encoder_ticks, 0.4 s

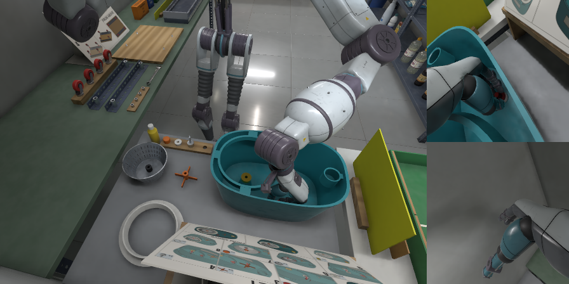R joints 75 14 -27 119 10 -102 99, 726 -32 779, 68 60 -43, 70 -71 11, 119, tips 21 -14 152, 30 130 154, 6 130 155. L joints 43 52 -49 91 41 -95 126, 614 447 52, 2 -26 -96, 13 -96 27, 15, tips 22 -40 153, 34 -76 155, 9 -76 154. Torso joints 551. Camera 973 385 749, -57 -26 -78, -38 92 -2
2898,2205,1743,3404,2165,885,3179,119,21,-14,152,30,130,154,6,130,155,2533,2639,1495,3078,2511,971,3484,15,22,-40,153,34,-76,155,9,-76,154,551

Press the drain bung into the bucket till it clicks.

2898,2205,1743,3404,2165,885,3179,119,21,-14,152,30,130,154,6,130,155,2522,2645,1515,3078,2540,990,3482,15,22,-41,153,34,-75,155,9,-76,154,551
